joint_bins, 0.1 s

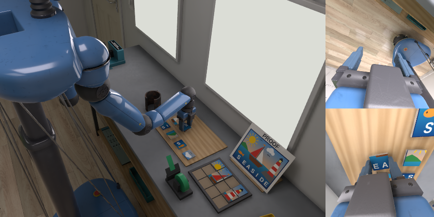R joints -12 26 70 0 -96 95, 581 -109 24, 0 0 -100, -99 -12 0, 50. L joints 75 0 100 0 -100 -60, 173 561 -4, 0 1 -100, 26 -97 -1, 94. Torso joints 697. Base. Camera -151 -965 1092, 43 63 -64, 83 -56 1

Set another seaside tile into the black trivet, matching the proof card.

128 128 131 128 125 126 127 128 128 128 128 128 128 255 128 128 128 128
